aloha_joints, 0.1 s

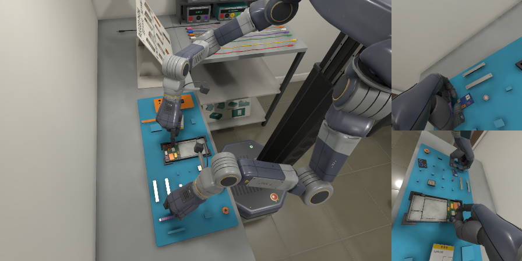R joints 22 51 -67 86 53 -79 -10, 484 -14 865, -9 -17 -98, 48 85 -19, 0, tips 33 78 94, 29 110 122, 5 40 64, -10 37 59, -22 38 55. L joints 56 24 -61 99 11 -74 19, 517 256 827, 0 0 -100, -99 -14 0, 5, tips 18 -33 106, 18 -61 108, 6 -44 74, -10 -41 66, -21 -39 60. Torso joints 576. Base. Camera 553 447 1518, -18 -55 -82, -97 24 5
[0.977, 0.421, -1.071, 1.722, 0.184, -1.292, 0.328, 0.05, 0.018, -0.033, 0.106, 0.018, -0.061, 0.108, 0.006, -0.044, 0.074, -0.010, -0.041, 0.066, -0.021, -0.039, 0.060, 0.385, 0.895, -1.177, 1.497, 0.917, -1.379, -0.180, 0.00, 0.033, 0.078, 0.094, 0.029, 0.110, 0.122, 0.005, 0.040, 0.064, -0.010, 0.037, 0.059, -0.022, 0.038, 0.055, 0.576, 0.000, 0.000, 0.000]

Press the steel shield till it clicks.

[0.977, 0.421, -1.071, 1.722, 0.183, -1.292, 0.329, 0.05, 0.018, -0.033, 0.106, 0.018, -0.062, 0.108, 0.006, -0.044, 0.074, -0.010, -0.041, 0.066, -0.021, -0.040, 0.060, 0.385, 0.895, -1.176, 1.496, 0.918, -1.379, -0.181, 0.00, 0.033, 0.078, 0.095, 0.029, 0.110, 0.122, 0.005, 0.040, 0.064, -0.010, 0.037, 0.059, -0.022, 0.037, 0.055, 0.576, 0.000, 0.000, 0.000]
